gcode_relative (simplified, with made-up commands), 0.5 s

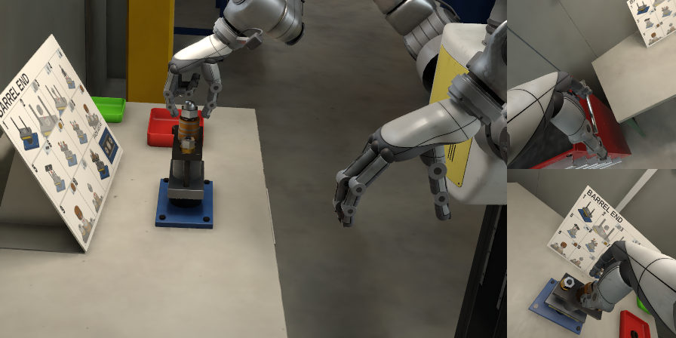R 623 -18 213, 0 0 -100, 100 -8 0, 25, tips 14 22 134, 16 79 135, 7 47 80, -11 43 71. L 417 531 319, 0 0 -100, -100 0 0, 104, tips 9 10 133, 25 -112 135, 7 -113 135, -11 -113 131. Base. Camera 725 1292 750, -16 -88 -44, -99 13 8

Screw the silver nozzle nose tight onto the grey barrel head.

T1 G91 G1 X7.0 Y-40.2 Z0.1 A0.0 B0.0 C0.0 S24.9
T2 G91 G1 X-0.2 Y-1.3 Z0.7
